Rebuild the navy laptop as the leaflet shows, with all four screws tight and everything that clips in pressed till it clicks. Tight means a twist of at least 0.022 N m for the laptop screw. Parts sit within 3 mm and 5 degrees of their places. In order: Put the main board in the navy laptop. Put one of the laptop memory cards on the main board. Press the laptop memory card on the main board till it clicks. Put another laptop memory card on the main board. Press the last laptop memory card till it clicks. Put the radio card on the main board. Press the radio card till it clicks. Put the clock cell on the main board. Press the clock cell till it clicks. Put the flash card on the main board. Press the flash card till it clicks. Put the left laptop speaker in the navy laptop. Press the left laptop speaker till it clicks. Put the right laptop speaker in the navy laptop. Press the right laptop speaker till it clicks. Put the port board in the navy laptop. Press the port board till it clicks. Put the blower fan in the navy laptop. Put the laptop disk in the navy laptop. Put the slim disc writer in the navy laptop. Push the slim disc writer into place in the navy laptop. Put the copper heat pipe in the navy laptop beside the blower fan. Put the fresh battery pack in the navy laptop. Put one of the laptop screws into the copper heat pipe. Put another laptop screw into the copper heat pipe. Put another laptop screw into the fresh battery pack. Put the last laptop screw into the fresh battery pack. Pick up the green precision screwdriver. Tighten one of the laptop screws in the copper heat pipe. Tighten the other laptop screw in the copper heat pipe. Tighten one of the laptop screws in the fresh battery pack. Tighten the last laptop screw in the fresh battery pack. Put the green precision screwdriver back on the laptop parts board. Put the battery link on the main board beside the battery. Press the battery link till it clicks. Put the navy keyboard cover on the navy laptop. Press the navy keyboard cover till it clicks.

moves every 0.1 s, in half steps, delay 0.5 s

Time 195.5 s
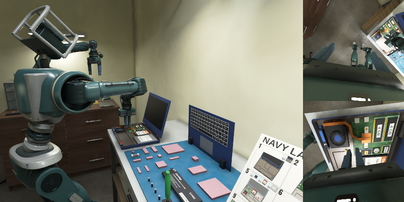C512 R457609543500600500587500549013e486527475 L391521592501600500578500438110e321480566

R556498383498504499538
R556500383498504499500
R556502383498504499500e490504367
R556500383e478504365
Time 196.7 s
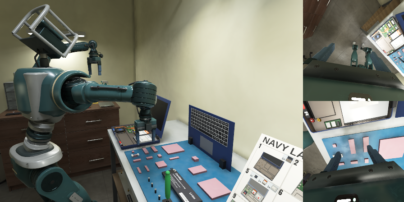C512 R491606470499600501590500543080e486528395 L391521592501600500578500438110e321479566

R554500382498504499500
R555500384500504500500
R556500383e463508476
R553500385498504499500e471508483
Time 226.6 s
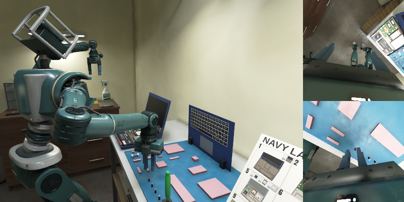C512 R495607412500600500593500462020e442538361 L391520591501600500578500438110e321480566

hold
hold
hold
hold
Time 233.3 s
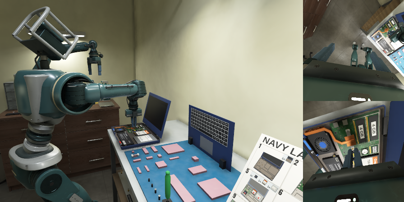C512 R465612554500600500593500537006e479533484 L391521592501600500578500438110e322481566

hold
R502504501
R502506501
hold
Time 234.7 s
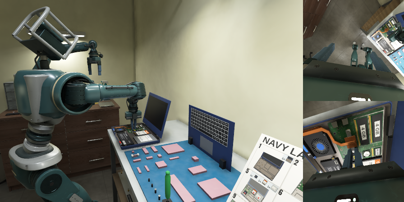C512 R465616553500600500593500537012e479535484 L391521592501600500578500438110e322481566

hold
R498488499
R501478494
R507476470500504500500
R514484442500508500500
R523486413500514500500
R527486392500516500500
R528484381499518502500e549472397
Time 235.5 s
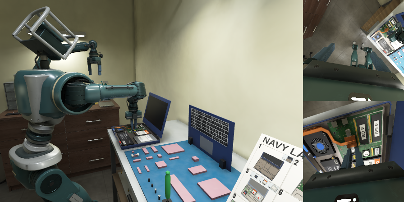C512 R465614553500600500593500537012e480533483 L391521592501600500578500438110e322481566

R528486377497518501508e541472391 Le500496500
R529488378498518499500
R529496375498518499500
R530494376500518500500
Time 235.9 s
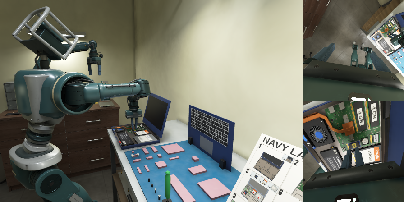C512 R468611539500600500595500530012e489529469 L391521592501600500578500438110e322481566

R529498375499518502500
R528500377497518501500
R529500378498518499500
R529500378498518499500
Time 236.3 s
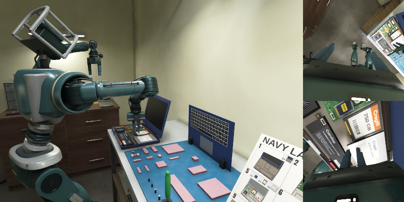C512 R474608514500600500598500518020e496525444 L391521592501600500578500438110e321480566

R529500375498518499500
R530500376500518500500
R530502376499518502500
R529502375497518501500
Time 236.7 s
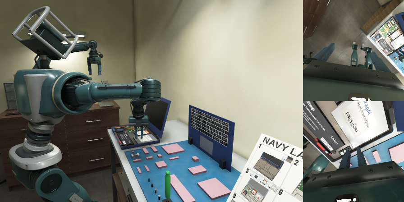C512 R480607488500600500600500504020e494526416 L391521592501600500578500438110e321480566

R529500375498518499500e397532399
R529500375498518499500e392532413
R528502377500520500500e395524430
R529502375498520499500e402512445
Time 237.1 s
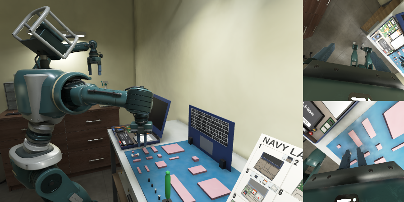C512 R486607463500600501600500491020e480532387 L391521592501600500578500438110e321480566

R529500375497518501500e410506456
R528498377497518501500e423504469
R526500380500518500500e435498478
R521502398500514500500e449502485
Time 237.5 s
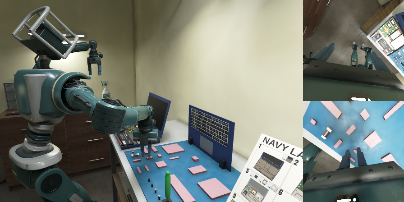C512 R491607437500600501598500479020e458537368 L391521592501600500578500438110e321480566

R517504423498512499500
R511512456
R506518480
R502514496
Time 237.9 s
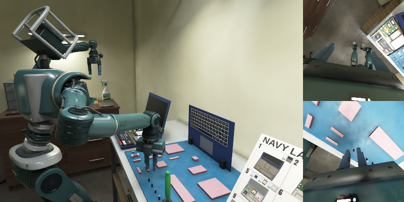C512 R497607411500600500594500465020e441538361 L391520592501600500578500438110e321480566

R500506500
hold
hold
hold
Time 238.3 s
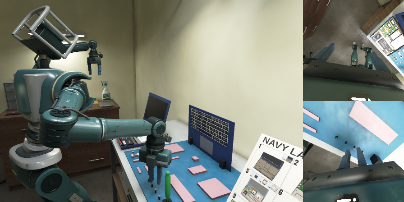C512 R500609398500600500591500459020e437538360 L391521592501600500578500438110e321480566

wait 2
R500510500
R501520503502500501500
R501524503
R500520500
hold
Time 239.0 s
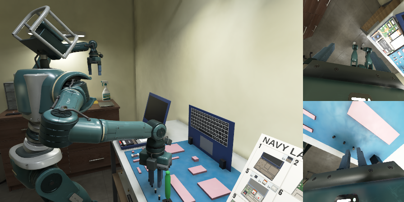C512 R500610397500600499591500459020e437538360 L391521592501600500578500438110e321480566

R500504500
hold
hold
hold
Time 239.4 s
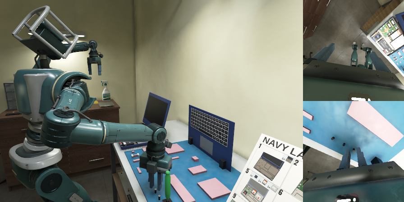C512 R500615397499600500591501459020e438539360 L391521592501600500578500438110e321480566

R500500500500500500487
hold
hold
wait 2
R500500500500500500497
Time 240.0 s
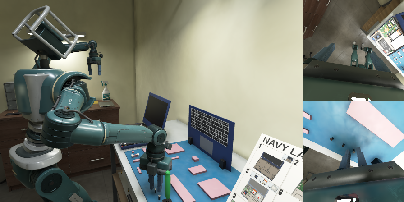C512 R500615397500600500591501459016e439539360 L391521592501600500578500438110e321480566

hold
hold
R500492500
R500484500e492506498
R499478502e490504497
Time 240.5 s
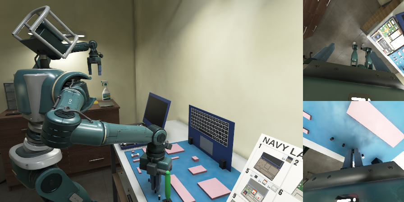C512 R500615397499600500591501459007e439539360 L391521592501600500578500438110e321480566

R498478508
R488480532500494500500
R479484559500488500500
R471484586500482500500e528498508
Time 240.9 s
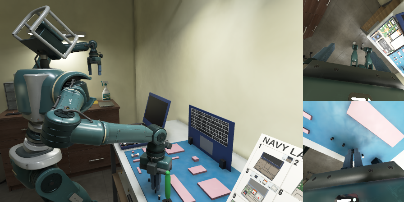C512 R500614397500600500591501459007e438539360 L391521592501600500578500438110e321480566

R465482606500478500500e545500514
R461482615500476500500e556496518
R461484615500476500500e569496527
R461486615500478500500e581494535
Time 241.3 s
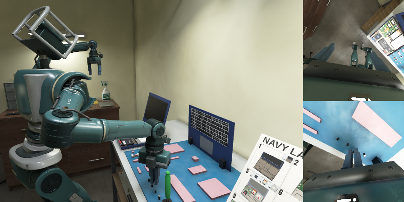C512 R498609404500600500593500463007e439538360 L391521592501600500578500438110e321480566

R461488615502478501500e591490550
R458494616502476501500e600482563
R460496617502476501500e607478585
R458498616500476500500
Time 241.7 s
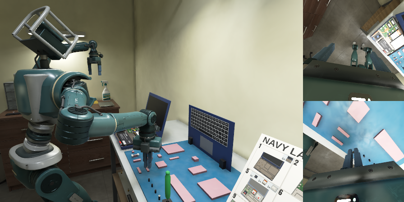C512 R490606426500600500598500479007e450538364 L391520592501600500578500438110e321480566

R460498617502476501500
R457500617502476501500
R459500618502476501500
R459500618502476501500
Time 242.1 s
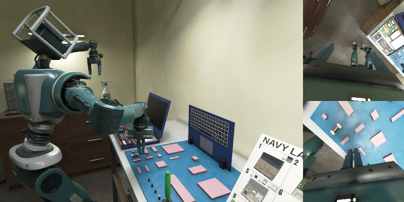C512 R482604450500600500600500495007e471534378 L391521592501600501578500438110e321480566

R460500617502476501500e540472649
R458500616500476500500
R460500617500476500500
R458504616502476501500
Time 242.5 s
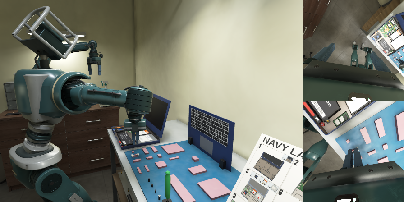C512 R473604474500600500599500513007e491527405 L391521592501600501578500438110e321480566

R458506616502476501500
R459508614502476501500
R459510614502476501500e464506617
R459514614503476499500 Le500502500
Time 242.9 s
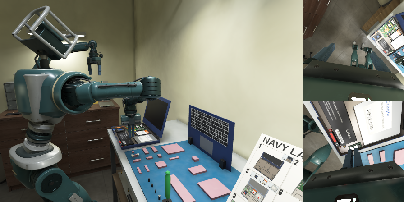C512 R465604499500600499596500529007e497523436 L391521592501600501578500438110e321480566

R461514610501478498500
R467512593500480500500
R475514570502484501500
R486518540
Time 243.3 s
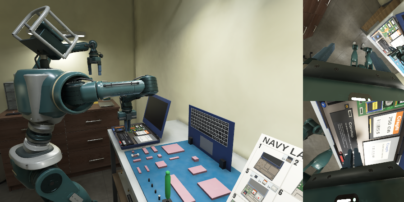C512 R457606523499600499589501545007e492525462 L391521592501600501578500438110e321481566

R496522516
R501516503
R502506501500500500500
hold
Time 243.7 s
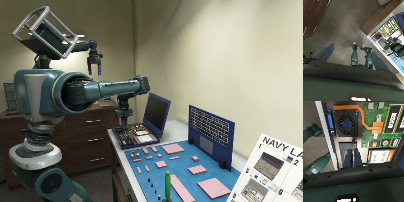C512 R450609542500600499582501558007e482528480 L391521592501600500578500438110e321480566

hold
hold
hold
hold
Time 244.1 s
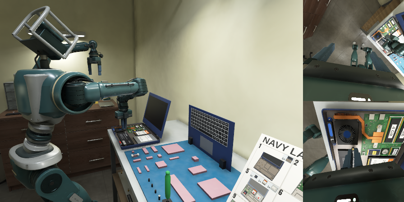C512 R449612544500600500581500558007e481530482 L391521592501600500578500438110e321480566

R498508499
R495518497
R496520498
R498514499
R500508500
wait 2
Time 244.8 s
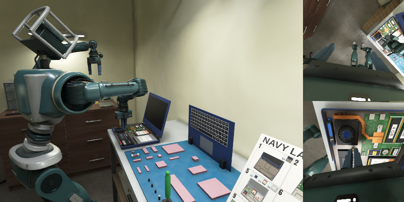C512 R449614544500600500581500558007e481531482 L391521592501600500578500438110e321480566

hold
R500502500
R500506500
hold
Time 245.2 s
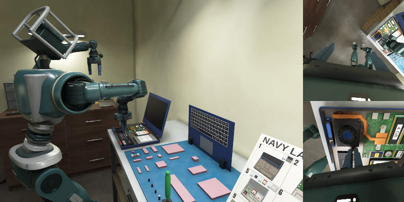C512 R449616544500600500581500558007e481532482 L391521592501600500578500438110e321480566

hold
hold
R500500500
R500500500500500500506
hold
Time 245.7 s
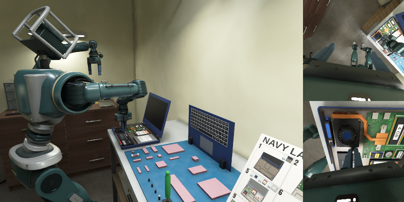C512 R449616544500600500581500558006e480532483 L391521592501600500578500438110e321480566

hold
hold
hold
hold
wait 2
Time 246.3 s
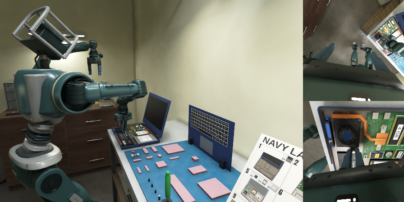C512 R449616544500600500581500558012e480532483 L391521592501600500578500438110e321480566

R501486498
R502476492500502500500
R509476473500518500500
R519484451500538500500
R530488425500556500500
R534486407500568500500
R535486397500574500500
R536486395499576502508
R538490396499576502500
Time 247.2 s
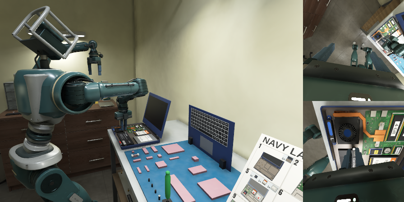C512 R450612540500600500586500551012e484529477 L391521592501600500578500438110e321480566

R540492397498576499500
R538494396498576499500
R536496395499576502500
R538498396499576502500e496504372
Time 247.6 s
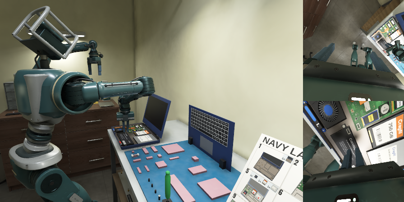C512 R457609521500600501600500505014e493526458 L391521592501600500578500438110e321480566

R539500394498578499500e486504371
R536500395498576499500e473510369
R536500395500576500500e458516368
R539500394499576502500
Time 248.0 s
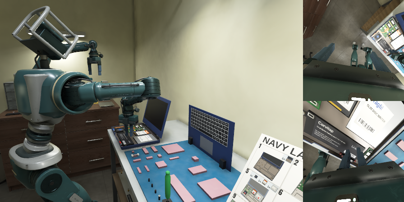C512 R464608499500600501588500452020e497526433 L391521592501600500578500438110e321480566

R539500394497576501500
R539500394498576499500
R537502393498576499500e408526391
R537500393500576500500
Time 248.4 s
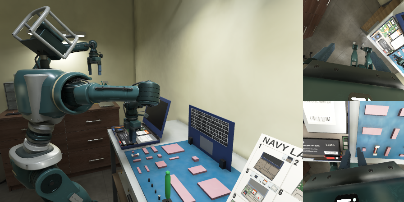C512 R472607477500600501549501413020e491528405 L391520592501600500578500438110e321480566

R537500393500576500500
R537500393498576499500
R537500393500576500500e409518450
R536500395500574500500e415520460
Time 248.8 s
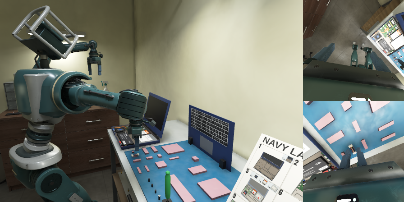C512 R480607455500600500496500400020e474533380 L391521592501600500578500438110e321480566

R536500395500574500500e427512471
R536500395498576499500e440508480
R536500395500576500500e448512487
R536500395500576500500e460510491
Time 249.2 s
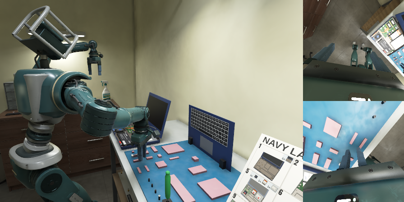C512 R487607433500600500444500417020e453537366 L391521592501600500578500438110e321480566

R536500399500574500500e471508494
R529502414500562500500e481508497
R523504433498548499500e489506499
R514512460498528499500
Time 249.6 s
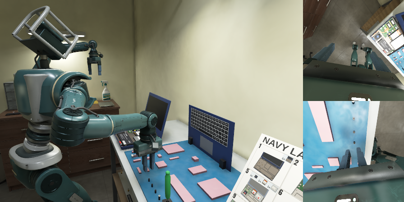C512 R495607411500600500409500459020e439540361 L391521592501600500578500438110e321480566

R506518483498512499500
R502516496
hold
hold
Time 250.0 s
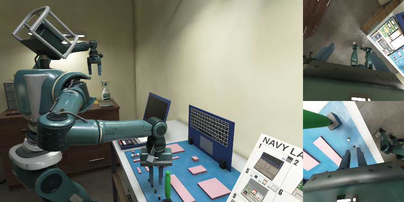C512 R502608392500600501400500507020e435541360 L391521592501600500578500438110e321480566

hold
hold
hold
hold
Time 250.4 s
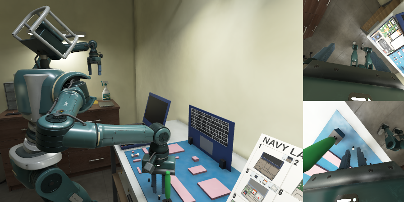C512 R503610388500600500401500517020e435542360 L391521592501600500578500438110e321480566

R502510501
R502520501502498501500
R502524501
R500520500
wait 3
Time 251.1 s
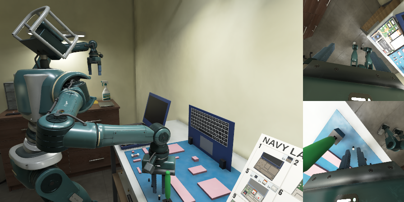C512 R503612389500600500401500516020e435542360 L391521592501600500578500438110e321480566

R500500500500500500487
hold
hold
hold
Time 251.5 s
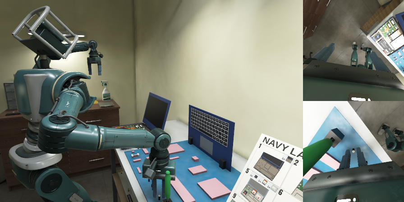C512 R503615389500600501401500515020e436542360 L391521592501600500578500438110e321480566

hold
hold
R500500500500500500497
hold
hold
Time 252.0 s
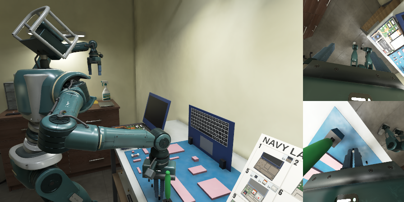C512 R503615389500600501401500515007e436542360 L391521592501600500578500438110e321480566

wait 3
R500492500
R500484500
R499478502e500498500
R495478509500496500500e500498500
R486478531500482500500e498496499
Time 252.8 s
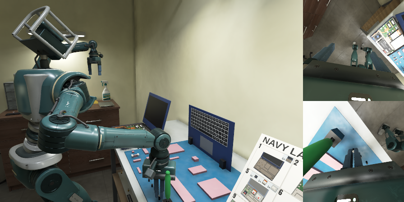C512 R503615389500600501401500515007e436542360 L391521592501600500578500438110e321480566

R476480555500468500500e504492500
R468480580500452500500e511490501
R460478594500444500500e517490502
R456480603500440500500e527490505
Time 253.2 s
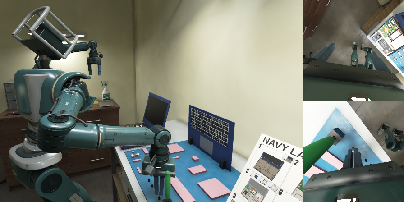C512 R503611389500600501401500514007e435542360 L391521592501600500578500438110e321480566

R455484605500438500500e541496512
R457488606499436502500e555492515
R457494606500438500500e569490524
R455498605500438500500e577490531
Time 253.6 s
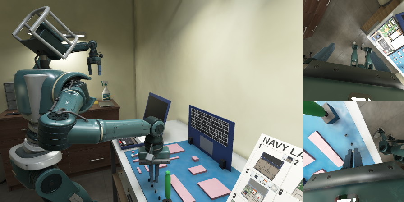C512 R497607404500600500401500483007e437540360 L391521592501600500578500438110e321480566

R455500605502438501500e589488546
R456500608502438501500e600482559
R454502607500438500500e607482576
R454500607500438500500
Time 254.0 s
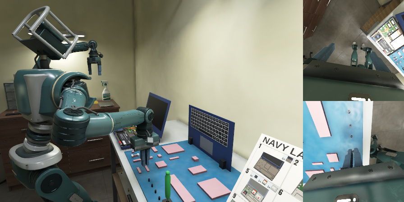C512 R487604426500600500419500442007e448538363 L391521592501600500578500438110e321480566

R454502607502438501500
R454506607502438501500
R454510607500438500500
R454514607500438500500e569474655
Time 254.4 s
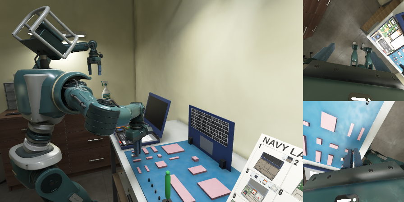C512 R478604448500600499453500412007e469535375 L391521592501600501578500438110e321480566

R456518603502440501500e548478651
R462516586502448501500
R470516568502458501500
R482520540502476501500
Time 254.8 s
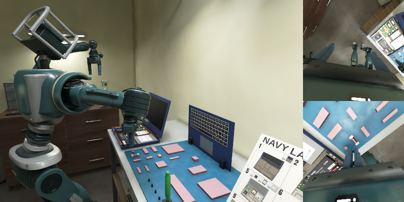C512 R468605470500600499496499400007e489529402 L391521592501600501578500438110e321480566

R494522517
R501516503500498500500
hold
R500500500
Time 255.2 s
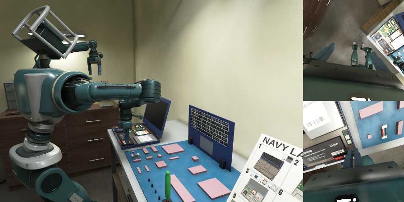C512 R460609488500600499533499406007e497526429 L391521592501600500578500438110e321480566

hold
hold
hold
hold
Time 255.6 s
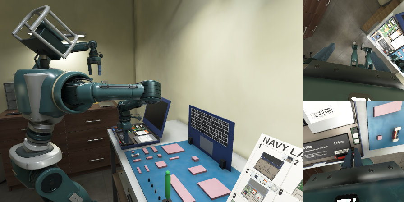C512 R460612490500600499538500407007e497528432 L391521592501600500578500438110e321480566

R497508501
R496516503
R496518503
R499514502
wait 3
